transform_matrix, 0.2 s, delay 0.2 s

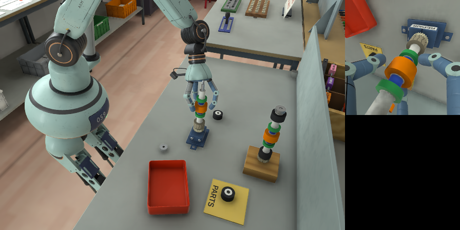R 475 19 154, 26 -42 -87, 51 82 -24, 58, tips 0 -38 146, 32 18 147, -32 18 147. Base. Camera 621 -718 745, -25 72 -65, 94 33 1
matrix: -0.820 0.511 0.256 0.475 0.384 0.824 -0.416 0.019 -0.423 -0.243 -0.873 0.154; gripper: 0.058; thumb: 0.000 -0.038 0.146; index: 0.032 0.018 0.147; middle: -0.032 0.018 0.147
base: 0.000 0.000 0.000

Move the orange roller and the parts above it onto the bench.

matrix: -0.820 0.512 0.255 0.474 0.384 0.824 -0.416 0.021 -0.423 -0.243 -0.873 0.154; gripper: 0.048; thumb: 0.000 -0.033 0.146; index: 0.028 0.016 0.147; middle: -0.028 0.016 0.147
